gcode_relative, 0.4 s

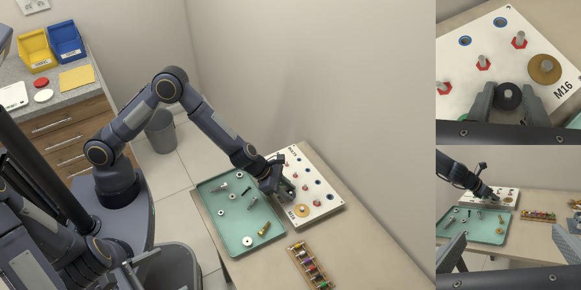R 296 -270 263, 80 49 -34, 54 -84 6, 110. L 660 37 44, 65 -25 -72, -36 -93 0, 36. Base. Camera 471 -577 1023, -3 66 -75, 99 -8 -11

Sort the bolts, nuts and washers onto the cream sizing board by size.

T2 G91 G1 X0.4 Y0.3 Z-0.1 A0.0 B0.0 C0.0 S50.6
